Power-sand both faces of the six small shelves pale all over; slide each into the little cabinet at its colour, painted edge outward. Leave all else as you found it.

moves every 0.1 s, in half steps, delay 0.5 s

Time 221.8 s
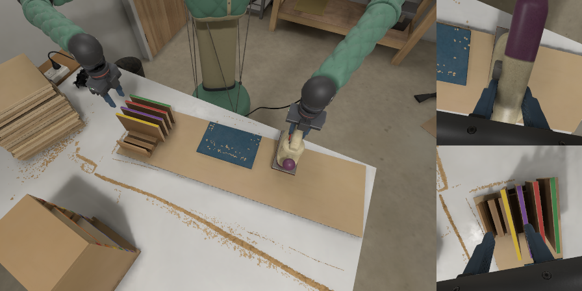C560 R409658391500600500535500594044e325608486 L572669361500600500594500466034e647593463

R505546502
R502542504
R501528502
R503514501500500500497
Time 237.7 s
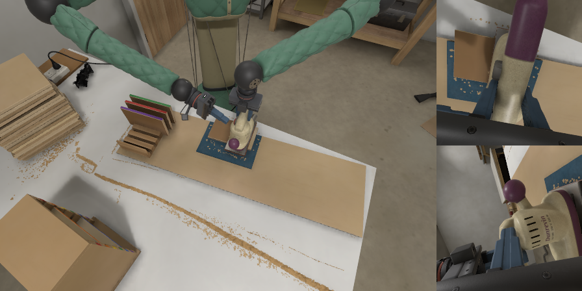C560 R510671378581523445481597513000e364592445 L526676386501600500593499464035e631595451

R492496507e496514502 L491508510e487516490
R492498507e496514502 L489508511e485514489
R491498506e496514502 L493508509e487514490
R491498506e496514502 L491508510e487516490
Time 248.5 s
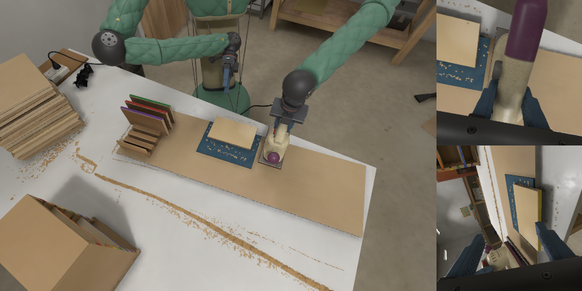C560 R510679426486542410508591541077e415609425 L561669366500600500594500465034e645592461

R498498505502504499500e509496501 Le487508488
R496498502 L494486502
hold
hold
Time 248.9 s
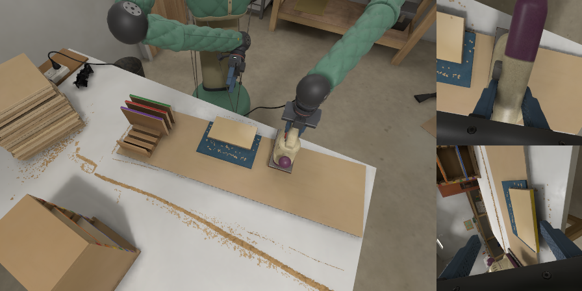C560 R514681430471543414514590540090e439592422 L571669362500600500594500465034e646592462

hold
hold
hold
L498486501
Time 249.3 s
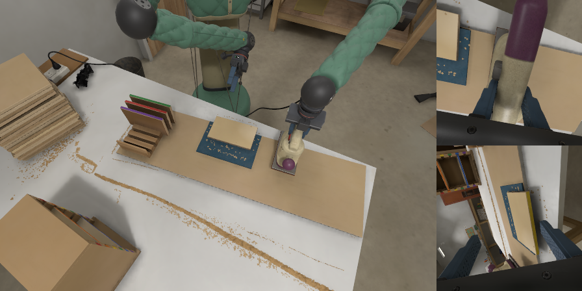C560 R514681431469544416515590541090e441591422 L572669361500600500594500465034e647592463

hold
hold
hold
hold
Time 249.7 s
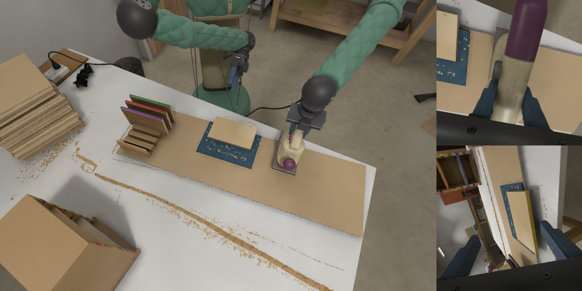C560 R515681431469544416515590541090e441591422 L573669361500600500594500465034e647592463

L497488503
hold
R498500501
R503508490498500501500e520482501
R508518477496500502500e540474503
R518532458493500503500e539490501
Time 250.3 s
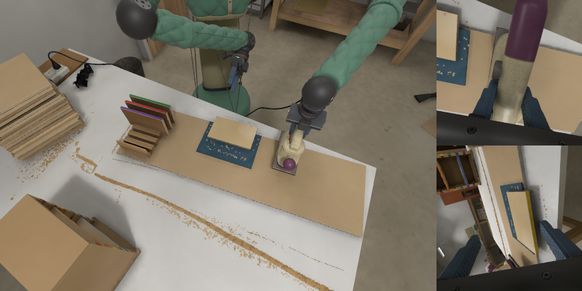C560 R515681431469544416515590541090e441591422 L573669361500600500594500465034e647592463

R522548443491502504500e539520501 Le487506490
R524556432489502505500e539534501
R523554430488500503500e538540502 Le484500487
R516546433490500502500e524538501
R506530439493500503500
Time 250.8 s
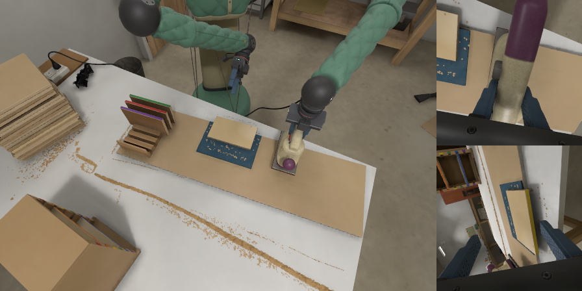C560 R516683428469542415514591540090e446588422 L572669361500600500594500465034e647592463

R493516447
R483506453e471516497 Le487508490
R479498454
R482500460
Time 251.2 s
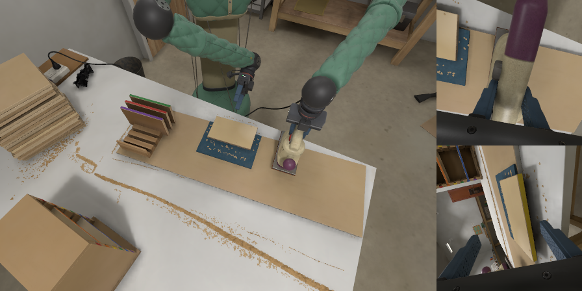C560 R521695414467534412512594532090e454593423 L573669361500600500594500465034e647592462

R487498473
R494498490499498498465
R497494499
R498494501500500500460
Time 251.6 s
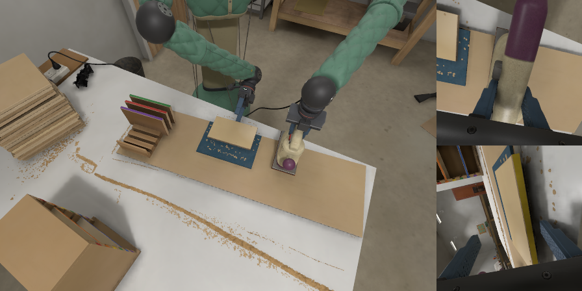C560 R521700402466531411510595529090e452596422 L572669361500600500594500465034e647591462

R499492503500500500460
R499492503500500500467
R497494503500500500466
hold
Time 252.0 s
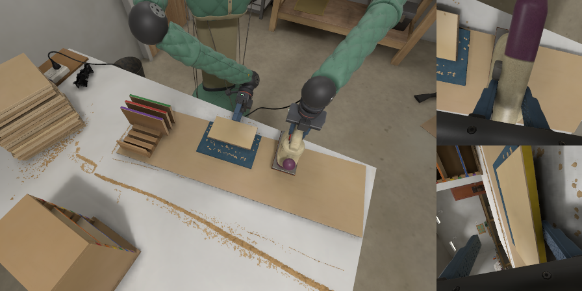C560 R518700395467531411511595529084e448595422 L573669361500600500594500465034e647591463

R499494503
R499494503
hold
hold
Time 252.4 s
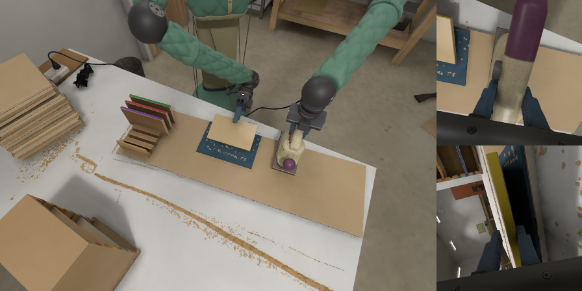C560 R519700395467531411511595529012e448595422 L572669361500600500594500465034e647591463

hold
hold
hold
R494496502
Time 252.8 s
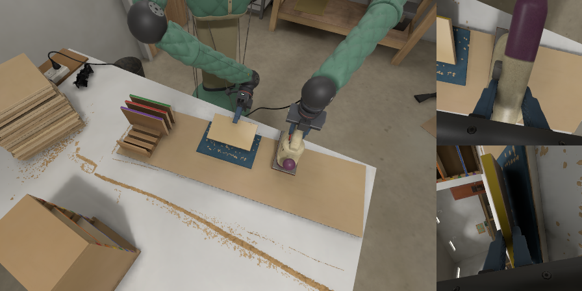C560 R518699395467532411511595530011e448595422 L572669361500600500594500465034e647591463

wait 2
R499490503
R500472504501498508500e513480501
R502450506505494517500
R504432505511488532500
R504426505518482549500e532414511
R502432504523476566500e548402517
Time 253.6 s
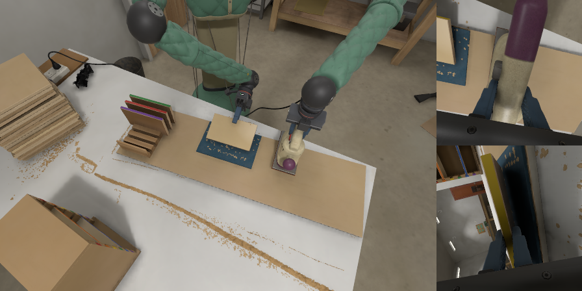C560 R518699395467532411511595530011e447594422 L572669361500600500594500465034e647591463

R499440503527472578500e562404525
R499444503529472583500e566404529
R499446503530472585500e566410534
R497458503529472583500e535444523
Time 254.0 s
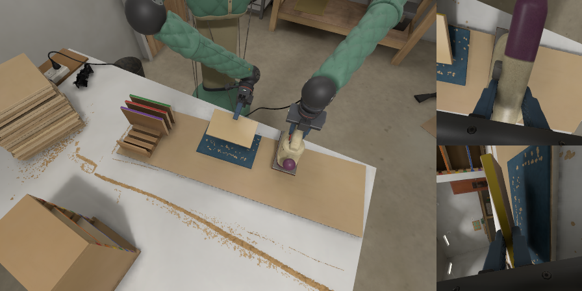C560 R519689396467532411492593536011e451579423 L572669361500600500594500465034e647591463

R496466502529470581500e503482507
R496478502529470583500e503494503
R496490502530470585500e506504500
R499504503527472584500e505524491
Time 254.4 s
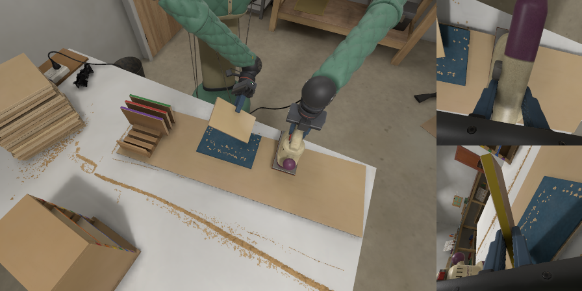C560 R519677396467532411437563546011e464556430 L573669361500600500594500465034e647591463

R499518503528470586500e501540487
R500534504530470585500e505550485
R500544504529472583500e508558484
R499552503530470585500e513564484
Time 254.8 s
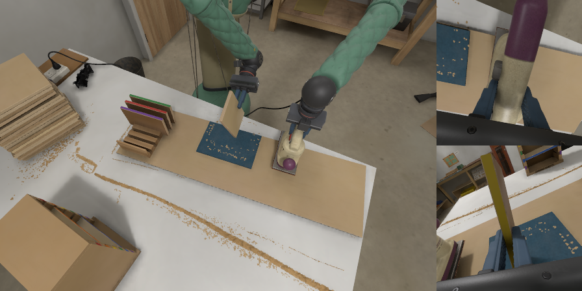C560 R519672396468532411407504535011e465551432 L572669361500600500594500465034e646592462

R497556503530470585500e508570484
R497554503528472579500e502574484
R498552505525476572500e500572485
R497548503519482553500e497570486
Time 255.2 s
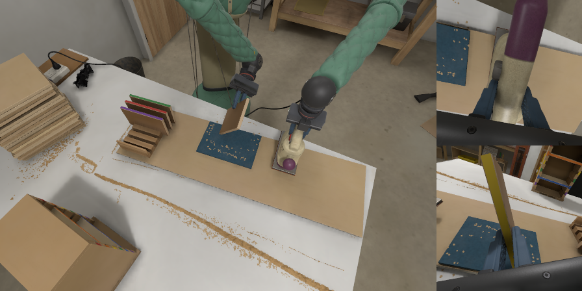C560 R519676396467531411415449513011e465556430 L573669361500600500594500465034e647592463

R499542503511488532500e505556491
R497534503504494516500e501550493
R500524504502498506512e495544493
R496512502e489534494
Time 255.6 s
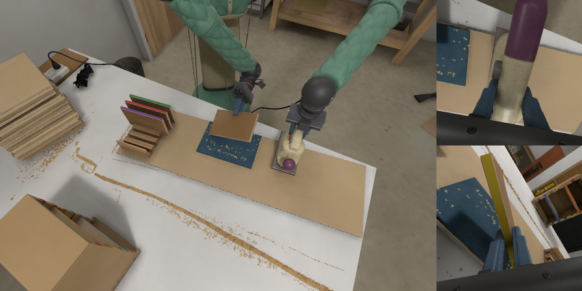C560 R519690396467531411467408480011e466571427 L572669361500600500594500465034e647592462

R497500499499500498540e499518498
R497496499499500498530e502512499
R497496499500500500539
hold
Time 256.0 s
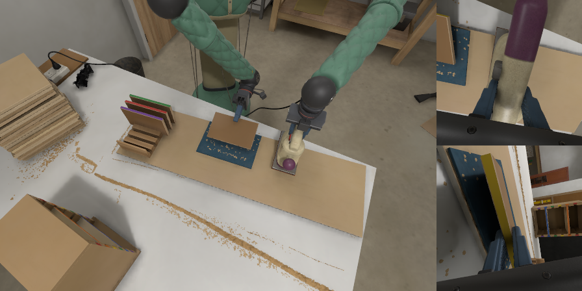C560 R519699396467531411490405471011e465580425 L572669361500600500594500465034e647591463

R496496502500500500515
R499496507
R505494517
R517490541
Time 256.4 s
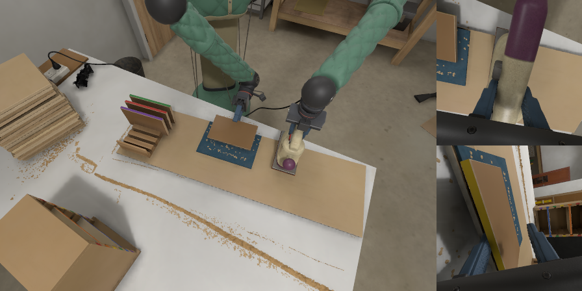C560 R519700396467531411489405470064e464581425 L572669361500600500594500465034e647591463

R528486560
R544478566502500499500
R556470564504500498500
R564464562506500498500
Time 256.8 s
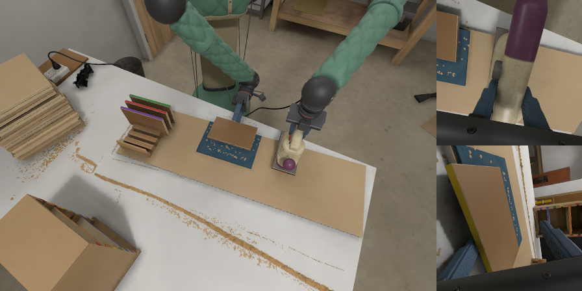C560 R519700396467531411490405470090e465581425 L572669361500600500594500465034e647591463

R563464559506502498500
R554470547506500498500
R541476537504500498500
R522484523
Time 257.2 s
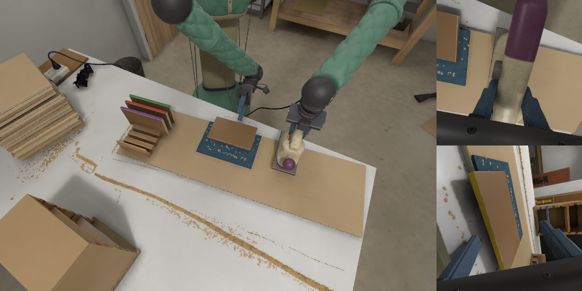C560 R527697408468533411489405469090e472581426 L573669361500600500594500465034e647591463

R510490513501500497500
hold
R498496501500500500500
hold
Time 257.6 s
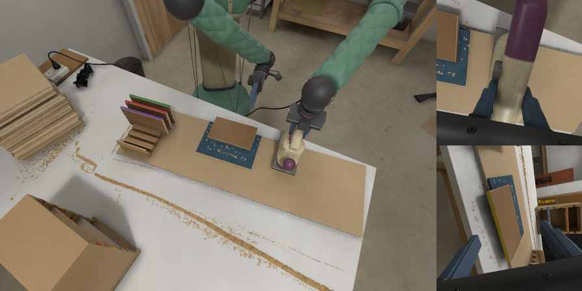C560 R539691418468537413488407465090e479580428 L573669361500600500594500465034e646591462

hold
R491494499500496500497 L492486507
R479490491497490499480 L481486512
R452480476496474500500 L463486521
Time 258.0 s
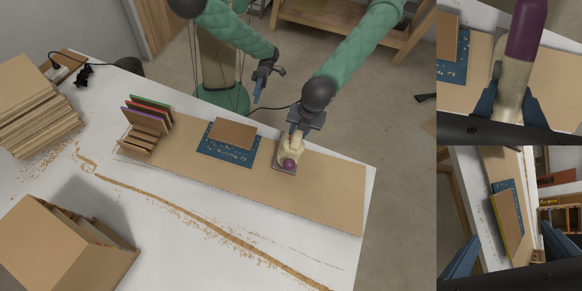C560 R542689421468538413487407465090e479579429 L572669361500600500594500465034e646591462

R424468462496456500478 L447486530
R402460449493444499500 L428486542
R398458451493440499479e389408504 L420486548
R417464460496448500500e356454496 L429488544
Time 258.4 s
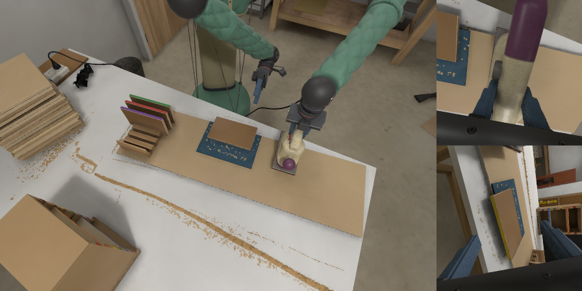C560 R541689420470538412488407464077e478578428 L572669362500600500594500466034e646591462

R439472466496458500500e322504488 L445490535
R449478469496464500500e309534493 L454492530
R455478464495462498486e308534506 L452490530
R467476455495456498500e316530520 L443490536
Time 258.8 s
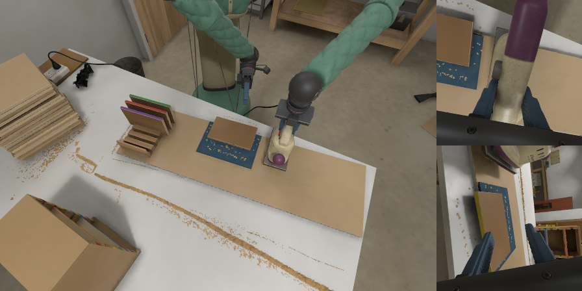C560 R525683411501533406499406467037e459558428 L560669368500600500594500466034e644591460

R476474447494448496493e328528533 L438490538
R497474439493444494500e345544537 L443494536
R516478429493438494495e352580539 L453500532
R529482428494442496500e373610534 L466508522
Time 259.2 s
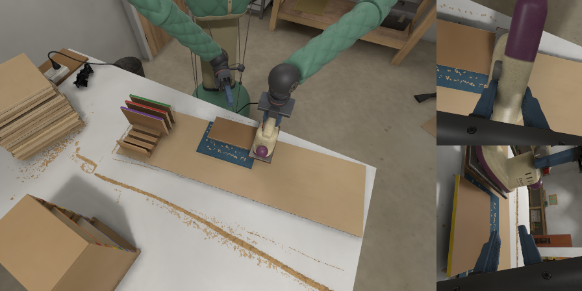C560 R512678403529531410509405471018e421559428 L548670375500600500594500466034e641591458

R535486436495454498500e405626526 L477518513
R539490452497470497500e454614510 L490522508
R543492468497486499500e497574493 L499520507e486522486
R544492482 L504510505e488516492
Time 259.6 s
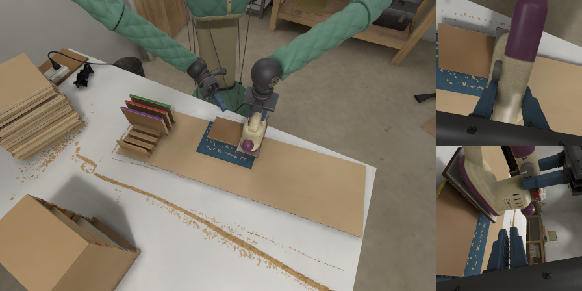C560 R509673391562526426515403479000e386567436 L536670383500600500594500465034e637592455

R537492491 L504508505e485514491
R524500495 L503508503e485518491
R511496495 Le488514492
R504496490
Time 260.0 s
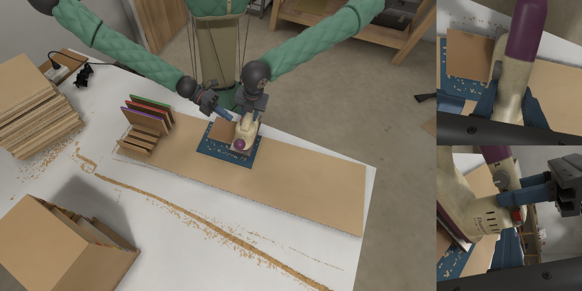C560 R515672380581523445519403487000e373583440 L531676385500600500594500466034e635594454

R499496477
R498496475
hold
R492496497
